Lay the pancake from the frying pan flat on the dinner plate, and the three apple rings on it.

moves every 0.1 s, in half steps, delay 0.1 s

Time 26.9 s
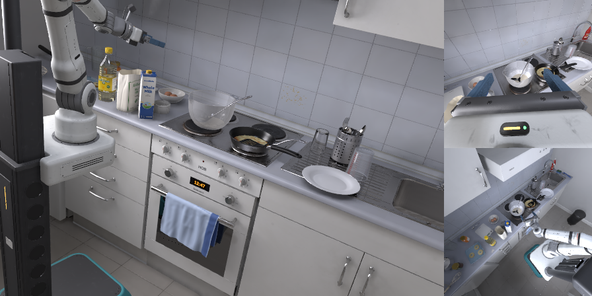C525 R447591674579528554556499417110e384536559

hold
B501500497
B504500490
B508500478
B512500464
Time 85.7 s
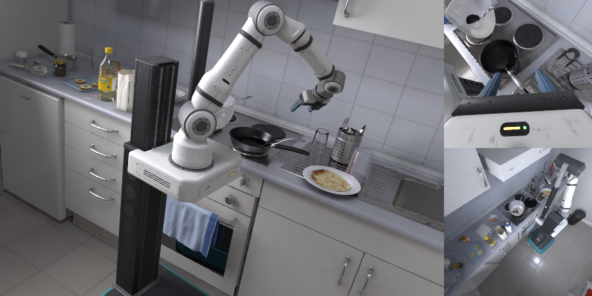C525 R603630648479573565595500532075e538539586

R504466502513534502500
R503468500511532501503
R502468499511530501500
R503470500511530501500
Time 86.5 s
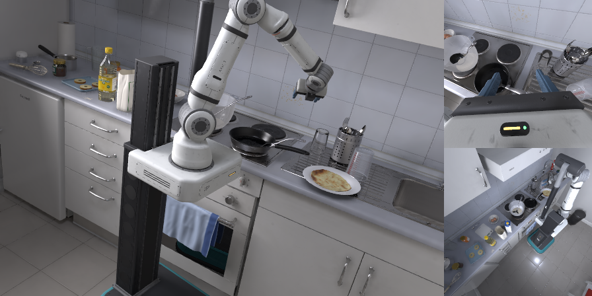C525 R604618648506562578600500492078e524534582

hold
hold
hold
B496500505
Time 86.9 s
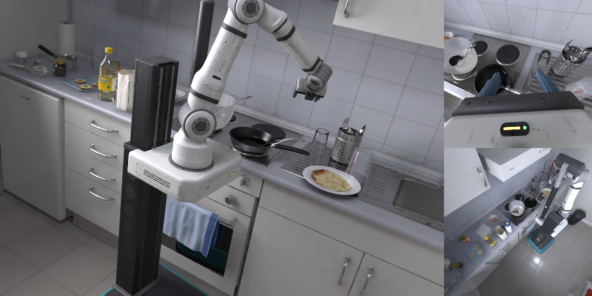C525 R604618648507562578600500491078e523534582

B490500513
B483500526
R495498504 B475499538
B468499550
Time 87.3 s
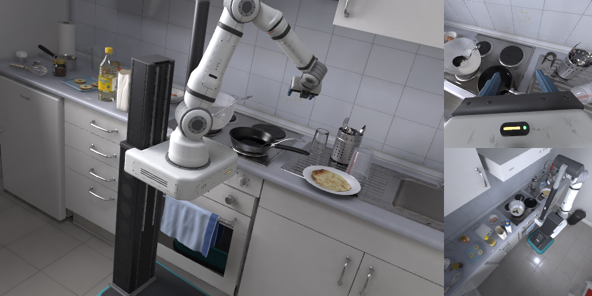C525 R595618657503562579600500495078e517534587

R497500503 B463499561
R497500503 B459499571
R498500501 B454498582
B451497591
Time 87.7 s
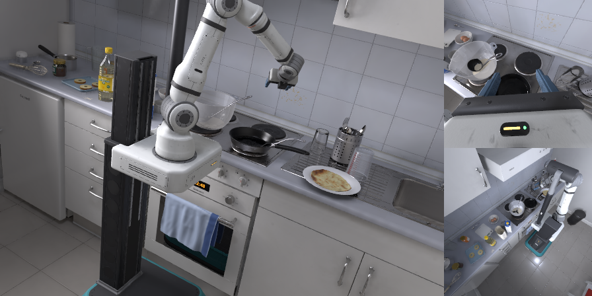C525 R569618679493562578600500508078e501534600

R497500503 B449497599
B447495605
B447494607
B449494605
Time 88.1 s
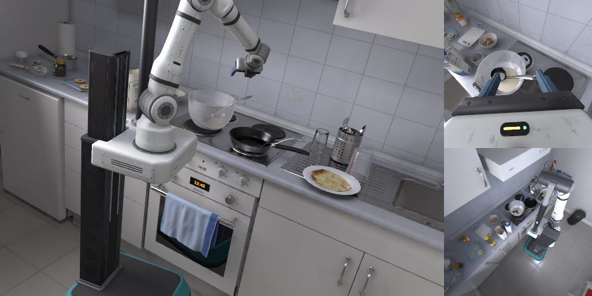C525 R528618706479562576596500527078e477534615

B451492602
B453489594
R493494492 B458491582
B465492571
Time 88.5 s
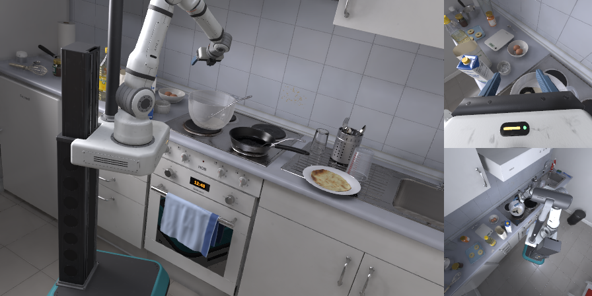C525 R480617727461562569587500549078e453534627

R512508508 B466487546
B470486526
R498492489 B480488516
B487487505
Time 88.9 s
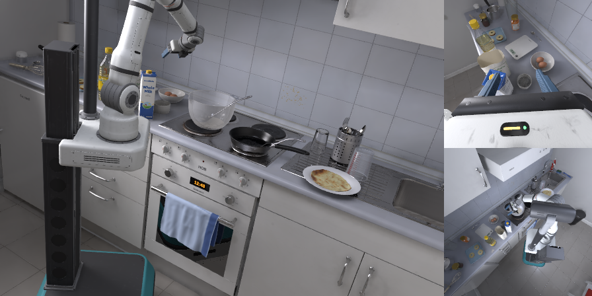C525 R454617733453562563580499560078e441534631

B493486497
B499486501
B502486511
B504486527
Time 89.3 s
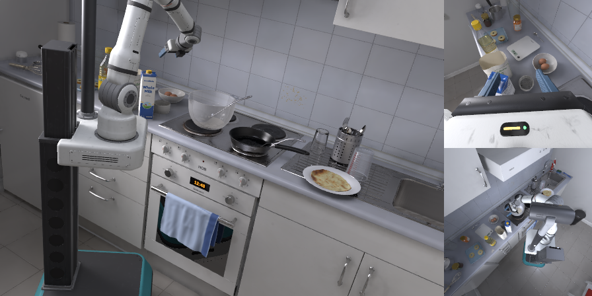C525 R453618735453562563580500560078e438534631

B506486546
R497498497 B509487566
R497500500 B512488582
R500502503 B514488599
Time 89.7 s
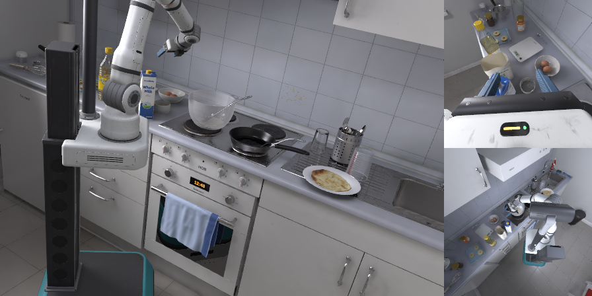C525 R448618738448562559575500566078e440534634

R497500500 B516489614
R496498498 B518491626
R497500503 B520493635
B520492640
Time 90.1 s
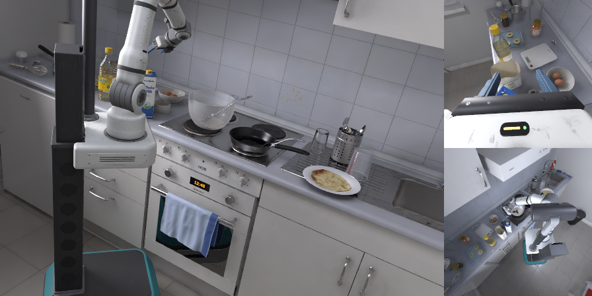C525 R429618744438562549562500578078e441534640

B521493645
B523497644
B522498640
B519494631
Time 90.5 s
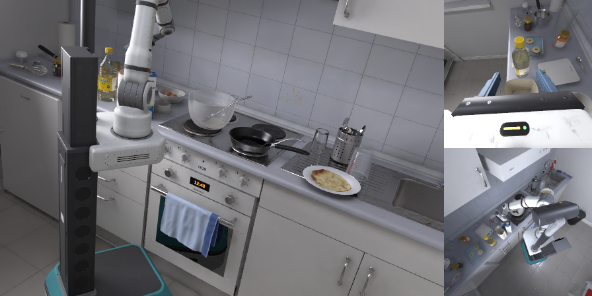C525 R404618746429562534543500590078e439534646

B519497621
R502498499 B520502605
B516498592
B512495580
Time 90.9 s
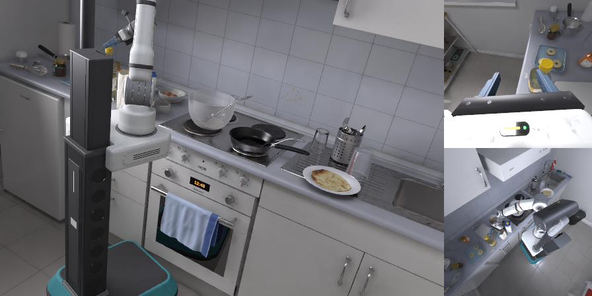C525 R377619742423562514519501598078e436534653

R503490485 B511499566
B507500552
R501506510 B503498536
hold
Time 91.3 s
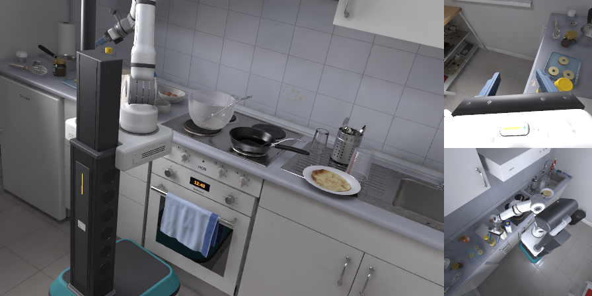C525 R366619737422562506509501600078e434534656

hold
R501504510
hold
hold
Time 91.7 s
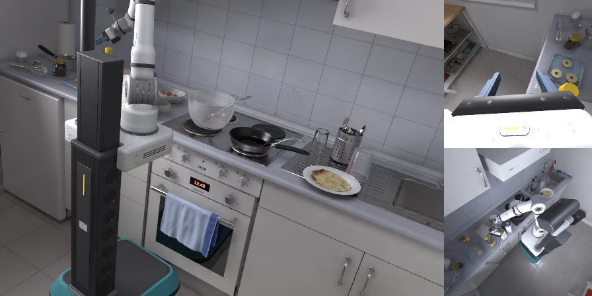C525 R365618735421562505507500600078e434534656

hold
hold
hold
hold
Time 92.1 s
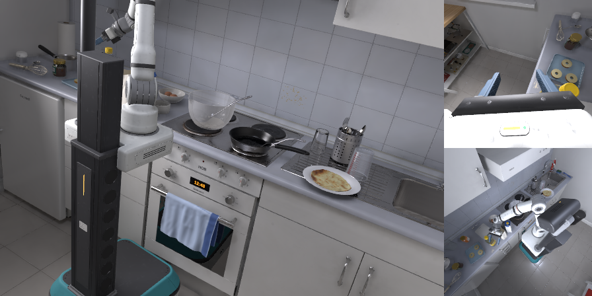C525 R365618735421562505507500600078e433534656

R499500498
R489500518502504499500 B500500500
R469502547506514498500
R449506573507522496500
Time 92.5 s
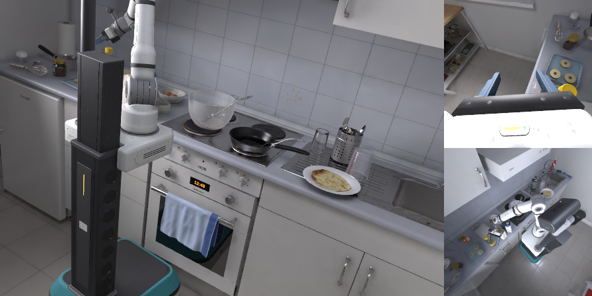C525 R362618740422562510511498599078e432534658

R438506585510526497500
R435506590511530498500
R432508590510532499500
R432514587508532501500
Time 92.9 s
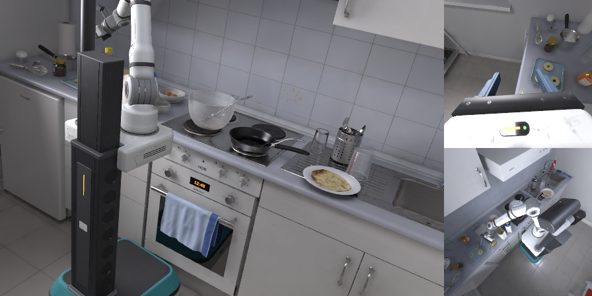C525 R350620756427563527528492596078e427537665

R434522586507532502500
R438532585505534503500
R442544583505534503500
R450554580504534502500
